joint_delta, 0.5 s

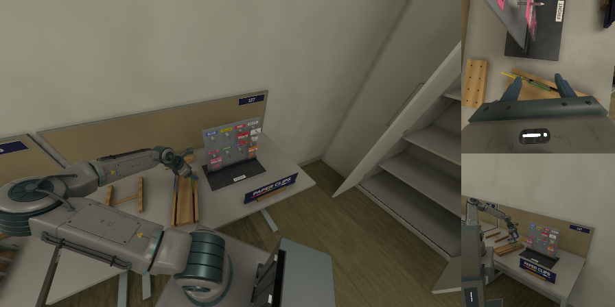R joints -17 63 -78 124 61 40 32, 330 -353 155, -21 -41 -89, -83 55 -6, 69. Torso joints 610. Base. Head -69 43. Camera -47 72 788, 26 -69 -68, -94 -35 0

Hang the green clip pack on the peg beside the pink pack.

R469656463379403695839500 B500500500 E501500
